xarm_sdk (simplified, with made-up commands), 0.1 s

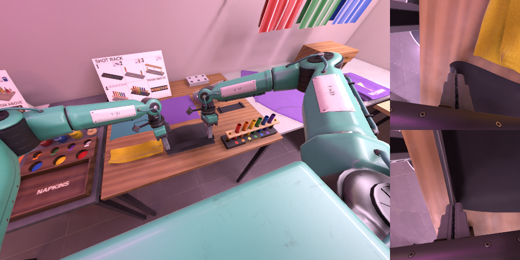R 486 -241 879, -42 5 -91, 91 -5 -42, 2. L 493 -20 879, -41 -9 -91, 91 -5 -41, 2. Base. Camera 128 -28 1418, 60 -22 -77, -35 -94 0
right.set_servo_cartesian([485.5, -241.3, 879.1, -155.1, -1.4, 86.4])
right.set_gripper_position(15)
left.set_servo_cartesian([493.4, -19.7, 879.0, -155.5, 5.7, 89.7])
left.set_gripper_position(15)
base.move(0.0, 0.0, 0.0)

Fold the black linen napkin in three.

right.set_servo_cartesian([501.4, -241.9, 870.6, -150.8, -1.1, 86.3])
right.set_gripper_position(27)
left.set_servo_cartesian([509.2, -20.4, 870.6, -151.3, 5.2, 90.1])
left.set_gripper_position(26)
base.move(-0.2, 0.0, 0.0)
